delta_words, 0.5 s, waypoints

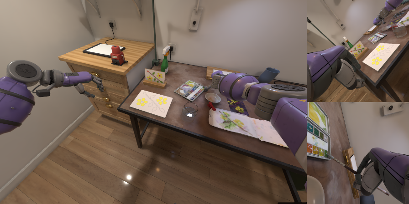R 464 443 618, 68 69 26, -6 -30 95, 0, tips 18 37 106, 19 54 108, 6 45 63, -10 43 56. L -272 332 382, 20 96 20, -69 28 -67, 32, tips 15 -23 124, 21 -70 126, 4 -70 125, -13 -71 122. Base. Camera 522, 0 72 69, 100 0 0

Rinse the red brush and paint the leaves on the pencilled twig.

R right 1 down 4t501512494i503487490m500500500r500500500 L right 0t500500500m500500500r500500500
